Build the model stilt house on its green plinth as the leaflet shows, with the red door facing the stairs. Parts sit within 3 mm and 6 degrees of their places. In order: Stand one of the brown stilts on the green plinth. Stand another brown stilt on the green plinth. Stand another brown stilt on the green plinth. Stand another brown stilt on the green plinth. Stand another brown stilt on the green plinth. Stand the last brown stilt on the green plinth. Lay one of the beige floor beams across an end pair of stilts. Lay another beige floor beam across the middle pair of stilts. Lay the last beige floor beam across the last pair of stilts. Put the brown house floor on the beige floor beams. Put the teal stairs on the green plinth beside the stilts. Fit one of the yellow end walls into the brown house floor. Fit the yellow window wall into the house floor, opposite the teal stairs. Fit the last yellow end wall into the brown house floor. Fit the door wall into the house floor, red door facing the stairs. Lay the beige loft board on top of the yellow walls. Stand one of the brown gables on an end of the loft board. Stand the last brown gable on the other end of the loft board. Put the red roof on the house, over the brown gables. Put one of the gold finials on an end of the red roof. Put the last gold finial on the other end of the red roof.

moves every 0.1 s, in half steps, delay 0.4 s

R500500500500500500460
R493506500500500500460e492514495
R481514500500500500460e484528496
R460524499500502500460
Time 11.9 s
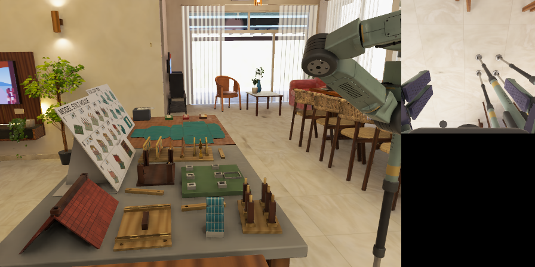C514 R648532402500600500494500600120e586495464

R434530500500504500460
R415534497500504500460
R398540498500504500460
R396542497500504500460
R394544498501506502460e482534555
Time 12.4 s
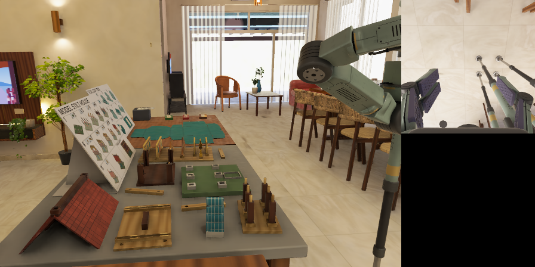C514 R642535402500600500495500600095e583499464

R396542497499506503467e490520557
R394544498499506503500e498504559
R391544497e498508548
R391542497500504500500
R398538498498506501500
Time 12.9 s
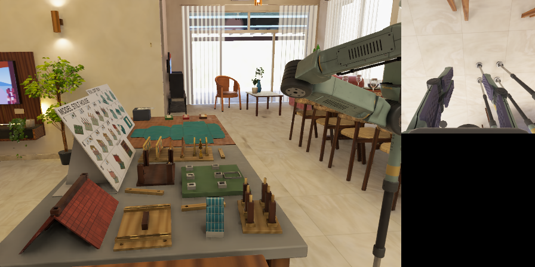C514 R615546402501600501499499600049e576512477

R407536497
R431530497499504503500e498508513
R454526497e504488511
R476514498e507480508
R490506499e505488504
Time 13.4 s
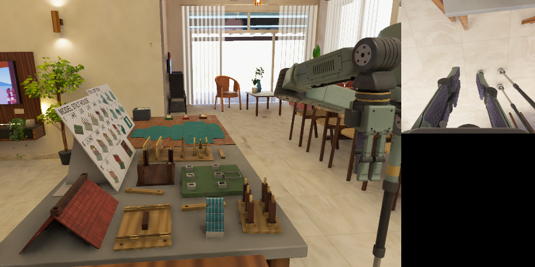C514 R587558402501600500504500600030e574517488

hold
R500500500
hold
B503498500
B512492500
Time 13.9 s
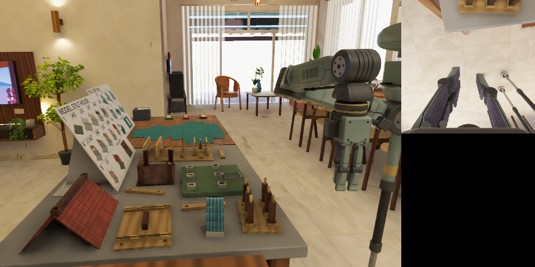C514 R578562401500600500505500600030e575516491

B523484500
B535477500
B544471500
B550467500
B552465500
B552465500
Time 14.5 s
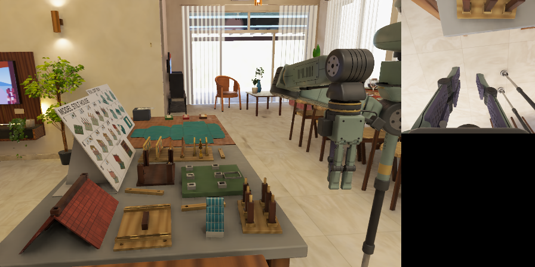C514 R574562404500600500505500600030e570516493

B549467500
B543471500
B535477500
B525484500
B514491500
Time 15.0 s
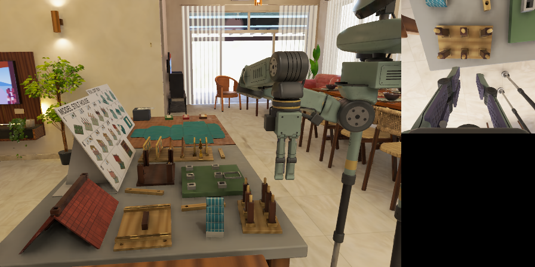C514 R547562420500600500505500600030e543516509

hold
hold
hold
hold
hold
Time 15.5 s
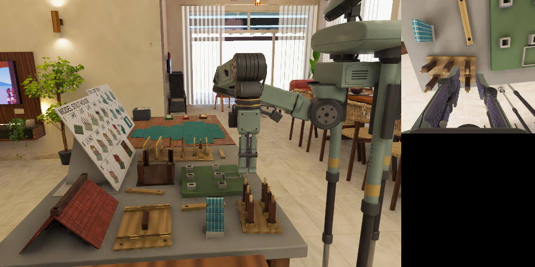C514 R529562430500600500505500600030e526516519

hold
R499520498
R496542498
R496558498
R500560500
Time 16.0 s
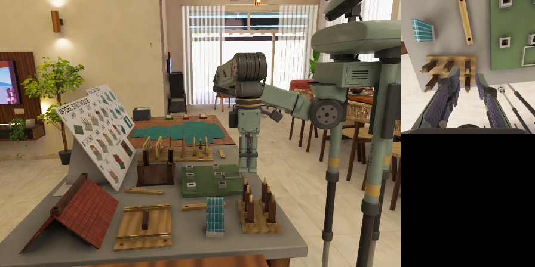C514 R529562430500600500505500600030e526516519

R502550499500500500500
R500534500
R500516500
hold
R500500500
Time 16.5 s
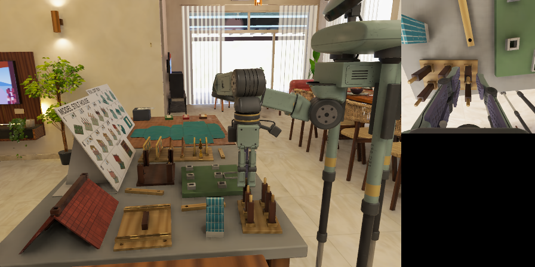C514 R529573430500600500505500600030e524522519

R500500500500500500478
hold
hold
hold
hold
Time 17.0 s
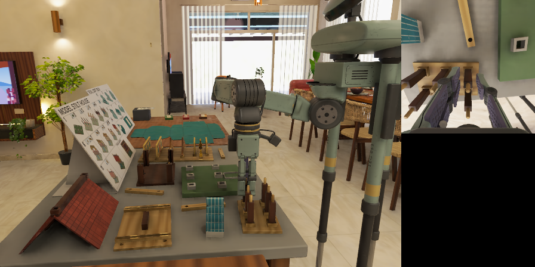C514 R529578430500600500505500600030e524524520

hold
hold
hold
hold
hold
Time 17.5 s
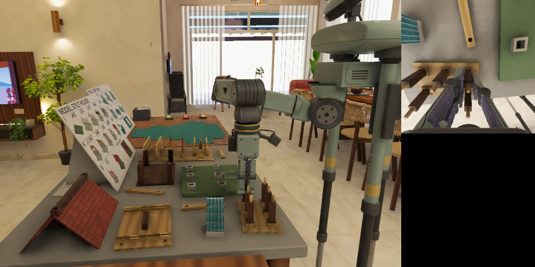C514 R529578430500600500505500600013e524524520

R500484500
R499470503
R494468510
R486474523
R469480546500498500500
R456486566500496500500
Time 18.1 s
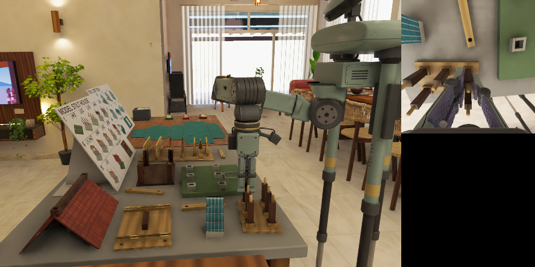C514 R529575430500600500505500600013e524523519

R448492580500494500500
R442496590
R439498597502496499500
R438498595502494499500
R437500594501494502500e533496571
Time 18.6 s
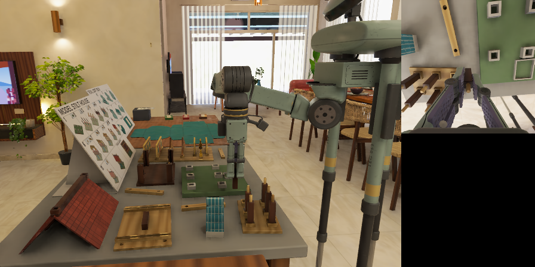C514 R522570441500600499503501600013e526521529

R439502593501496502500e537484566
R440502594500496500500e536492560
R438504595500494500500e532504553
R443506588
R451504574503496501500
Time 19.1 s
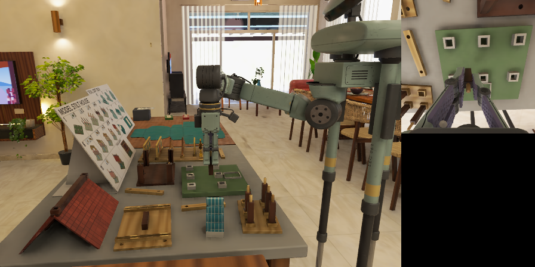C514 R506569466500600500498500600013e533524549

R466502553
R480502533501498502500
R490502515
hold
hold
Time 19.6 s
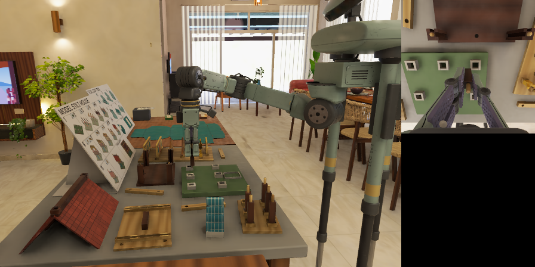C514 R491570489501600500494500600013e541524562

hold
hold
hold
hold
R502500499
hold
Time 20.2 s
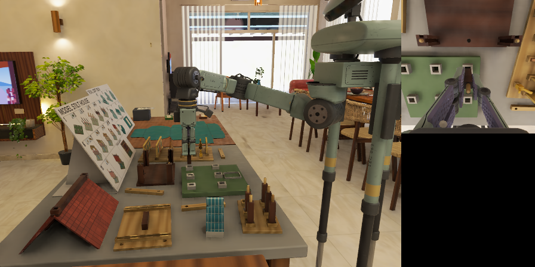C514 R490571492500600500494500600013e542525564

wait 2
R500506500
R500514500
R500518500
R500516500
R500516500
R500516500
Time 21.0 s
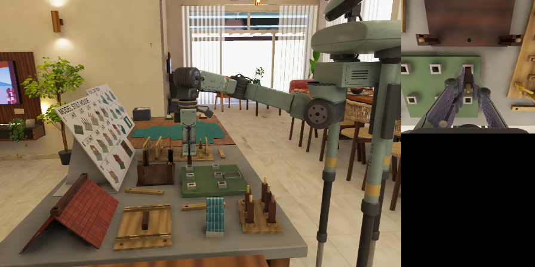C514 R490571492500600500494500600013e542525564

R500510500
hold
hold
R500500500501500502515
hold
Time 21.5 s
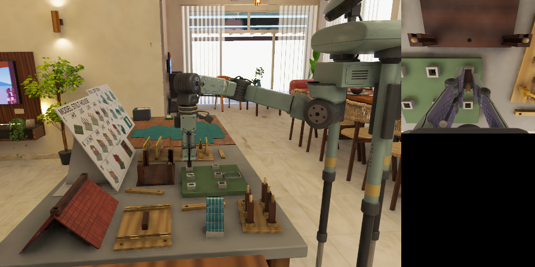C514 R490576492500600500494500600013e542527564

R500500500500500500500
hold
hold
hold
hold
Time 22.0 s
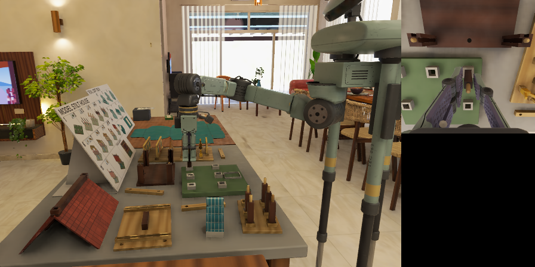C514 R490576492499600501494499600023e542527564

hold
hold
R500476500500500500503
R500450500
R502436496
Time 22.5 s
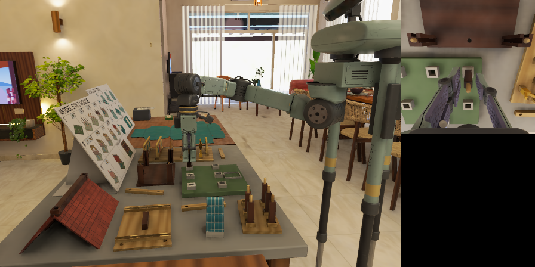C514 R490576492499600500494500600028e542527564

R507438491
R519448477
R535462461500502500500
R552476439500504500500
R563488423499504498500
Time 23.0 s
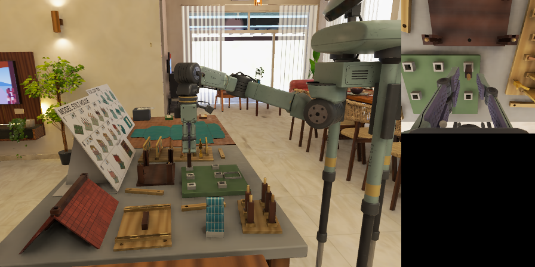C514 R490566491499600500494500600031e542523563

R571496413499504498500
R574502414502506499500
R574508414500506500500
R573510412499504498500
R575514411499504498500
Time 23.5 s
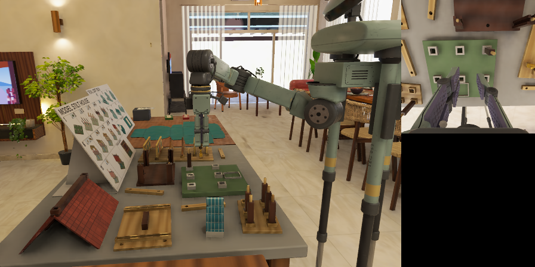C514 R502558476499600500496500600031e540517558

R575514411499504498500
R575514411499506498500
R573514412
R569516417497504499500e478506420
R560514429497504499500e477522427
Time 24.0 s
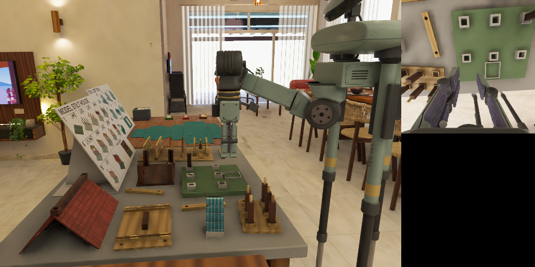C514 R522561453499600501501499600031e534512543

R544512448e485518444
R525510471e495506468
R511506487e498502485
hold
R498500501500502500500
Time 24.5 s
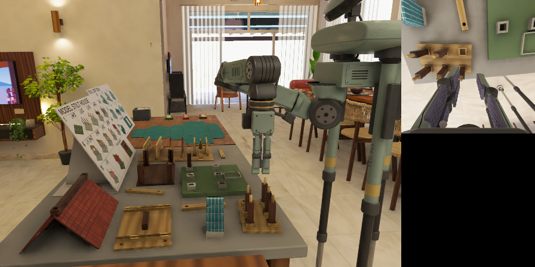C514 R540564431500600500505500600031e528512522

hold
R500500500500500500500
R500502500
R500516500
R500532500
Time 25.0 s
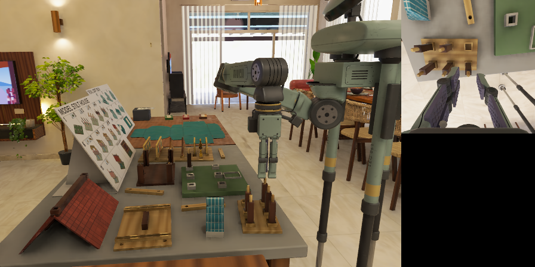C514 R542565429500600500505500600031e527513518

R500544500
R500548500
R500542500
R500528500
R500514500
hold
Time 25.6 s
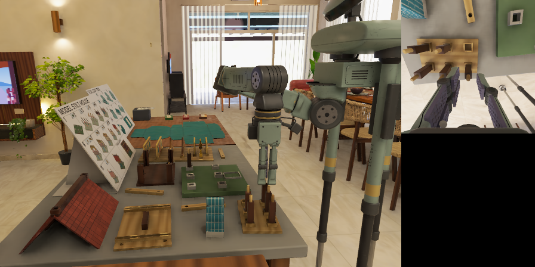C514 R542571429500600500505500600031e526515518

hold
R500500500500500500476
hold
hold
hold
hold
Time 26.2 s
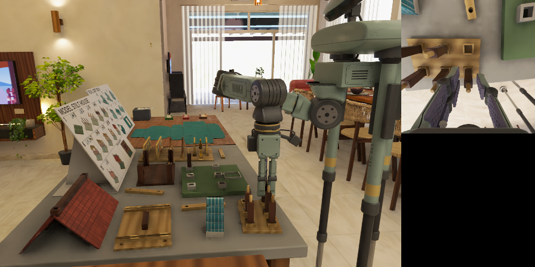C514 R542578429500600500505500600031e525518518

hold
hold
hold
hold
hold
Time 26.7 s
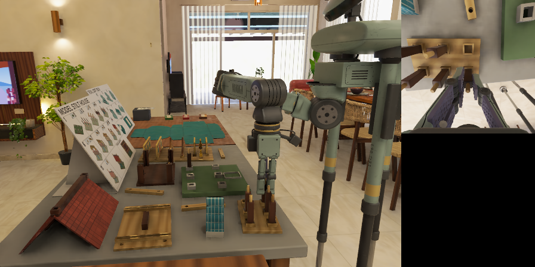C514 R542578429500600500505500600014e525518518

R500484500
R499470503
R496468512
R489476525
R478482546500498500500
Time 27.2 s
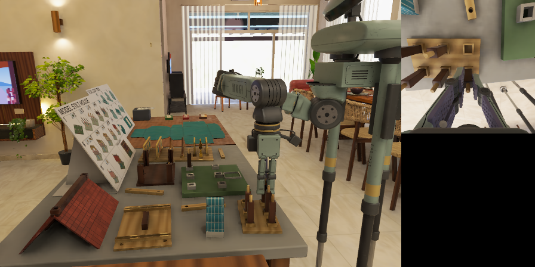C514 R542578429500600500505500600013e525518518

R468486568500496500500
R461492586500494500500
R457494596502494499500
R457498596502496499500
R455500597502496499500
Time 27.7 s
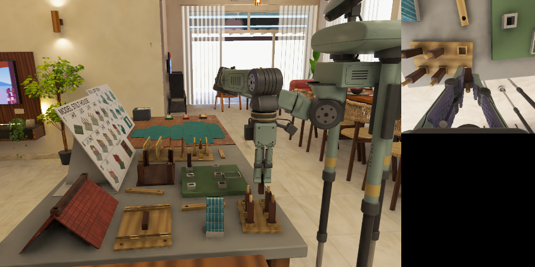C514 R539571434500600500505500600013e527516524

R455500597500494500500
R455500599501494502500
R455504599503494501500
R454504598e552502571
R458504590502496499500e556484562
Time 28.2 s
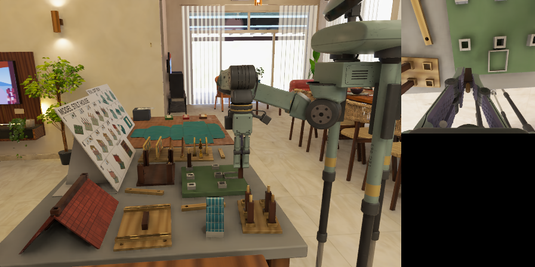C514 R528570459501600499500501600013e534520549

R465502577500496500500e549488550
R475502555500496500500
R484502535
R491502517
hold
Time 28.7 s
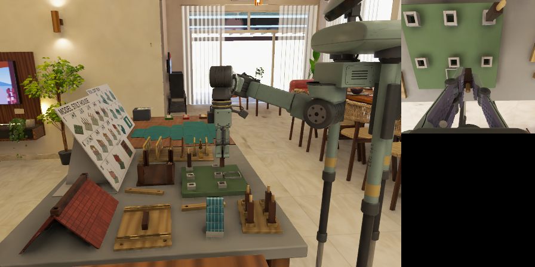C514 R517570485501600500495500600013e547523569

hold
hold
R502506499
R500512500498500501500
R500516500
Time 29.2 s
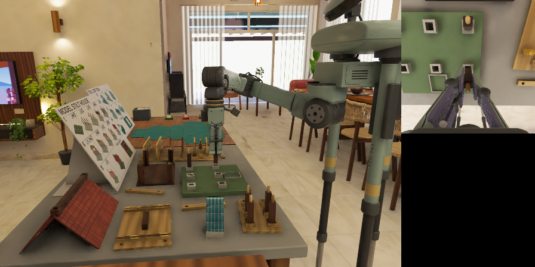C514 R513571493501600500493500600013e552524574

R500516500
R500516500
R500516500
R500510500
hold
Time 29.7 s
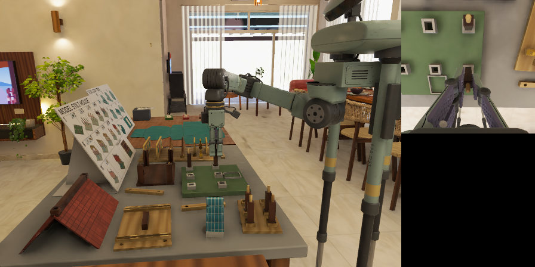C514 R513573493500600499493501600013e552525574

hold
R500500500500500500515
hold
hold
hold
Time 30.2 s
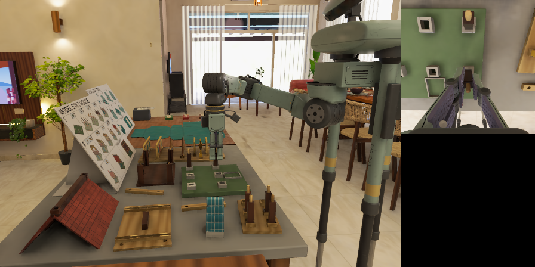C514 R513576493500600499493501600013e552526574

hold
hold
hold
hold
hold
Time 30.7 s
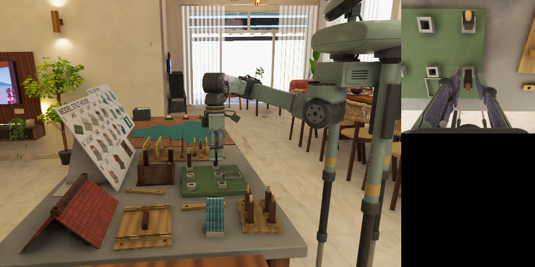C514 R513576493500600499493501600028e552526574

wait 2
R500476500500500500503
R500450500
R501436497
R501438490
R506448471500502500500
R511462449
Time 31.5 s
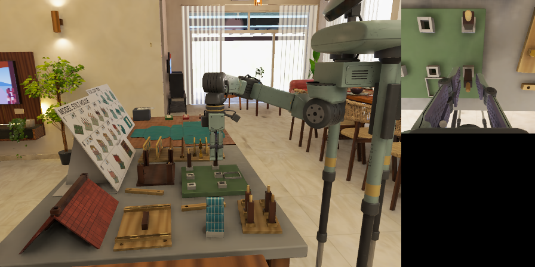C514 R513574493500600499494501600029e552526574

R518476424500504500500
R519486407500504500500
R523494398500504500500
R522502393500504500500
R522506393500504500500
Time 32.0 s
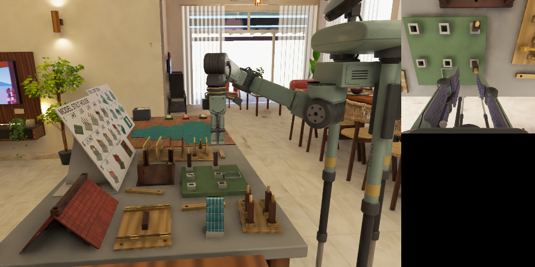C514 R514559487500600499494501600031e549517569

R524510392500504500500
R524514392500506500500
R523516391498506501500e473486404
R521516394498504501500e472506403
R521516394498504501500e469528397
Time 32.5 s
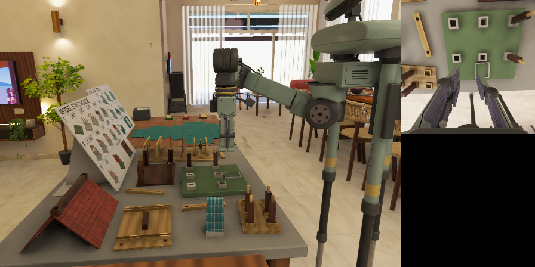C514 R519558460500600500498500600031e537511548

R520518402498504501500e478526404
R519516412498504501500
R513512441
R507510465498502501500
R501506483
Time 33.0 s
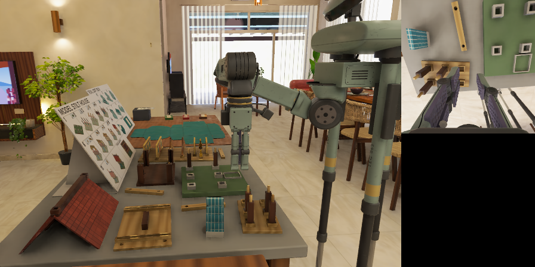C514 R525562432500600500503500600031e528511521

hold
hold
hold
hold
R501516502
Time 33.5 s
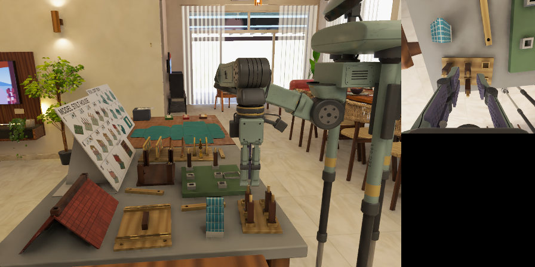C514 R528565417500600500505500600031e527513507

R501534502
R501546502502500499500
R500548500
R500540500
R500530500
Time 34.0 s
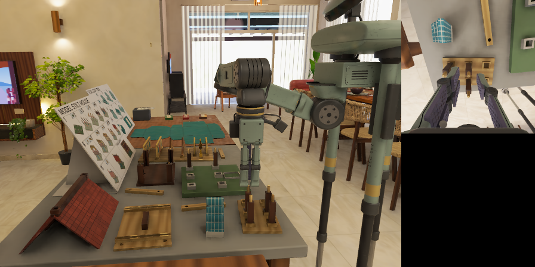C514 R528566417500600500505500600031e526513507

hold
R500504500
hold
R500500500500500500476
hold
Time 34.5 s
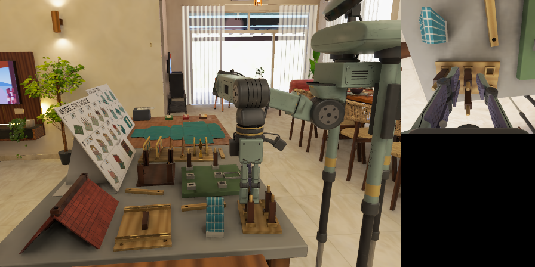C514 R528577417500600501505499600031e525518507

hold
hold
hold
hold
hold
hold
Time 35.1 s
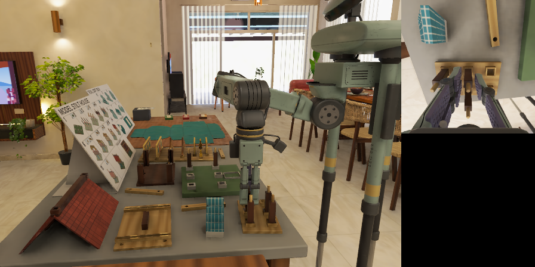C514 R529578417500600500505500600020e525518507

hold
hold
R500484500
R499470503
R493468509
